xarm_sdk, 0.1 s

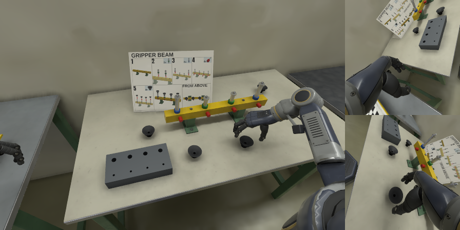R 454 -424 69, 0 0 -100, 49 87 0, 83, tips 15 -3 125, 24 95 126, 6 96 125, -10 40 66, -21 39 60. L 422 381 192, 0 0 -100, -77 64 0, 52, tips 15 -13 124, 24 -81 125, 6 -80 125, -10 -40 66, -21 -39 60. Base. Head -13 45. Camera 112 -18 617, 69 -16 -71, -23 -97 0
right.set_servo_cartesian([453.9, -423.7, 69.0, 179.9, -0.1, 150.6])
right.set_gripper_position(735)
right.move_thumb(14.6, -2.6, 124.8)
right.move_index(23.7, 95.2, 125.6)
right.move_middle(6.3, 95.6, 125.3)
right.move_ring(-9.7, 40.2, 65.7)
right.move_little(-21.2, 38.8, 59.6)
left.set_servo_cartesian([422.2, 380.6, 192.3, 179.9, -0.2, -130.1])
left.set_gripper_position(463)
left.move_thumb(15.0, -13.2, 124.2)
left.move_index(24.2, -80.6, 125.3)
left.move_middle(5.9, -80.3, 125.3)
left.move_ring(-9.5, -40.3, 66.3)
left.move_little(-21.5, -38.9, 59.7)
base.move(0.0, 0.0, 0.0)
head.move(-13.0, 44.9)

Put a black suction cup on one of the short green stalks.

right.set_servo_cartesian([453.3, -424.1, 65.2, 179.8, -0.1, 150.6])
right.set_gripper_position(719)
right.move_thumb(14.6, -1.1, 124.8)
right.move_index(23.7, 93.3, 125.6)
right.move_middle(6.3, 93.2, 125.3)
right.move_ring(-9.8, 40.4, 65.7)
right.move_little(-21.0, 38.7, 59.7)
left.set_servo_cartesian([422.1, 380.6, 192.2, 180.0, -0.2, -130.1])
left.set_gripper_position(462)
left.move_thumb(15.0, -13.6, 124.2)
left.move_index(24.1, -81.3, 125.2)
left.move_little(-21.3, -39.0, 59.8)
head.move(-12.9, 44.9)
